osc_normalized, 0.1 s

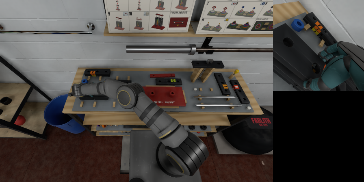R 461 457 77, 1 -1 -100, 100 -3 1, 47, tips 13 9 104, 18 67 105, 4 71 105. Base. Head 0 57. Camera 12 162 786, 54 0 -84, 0 -100 0

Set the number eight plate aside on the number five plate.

[0.000, -0.001, -0.032, -0.003, 0.002, -0.003, 0.20, 0.000, 0.000, 0.000, 0.000, 0.000, 0.000, 0.000, 0.000, 0.000, 0.000, 0.000, 0.000, 0.000, 0.000]
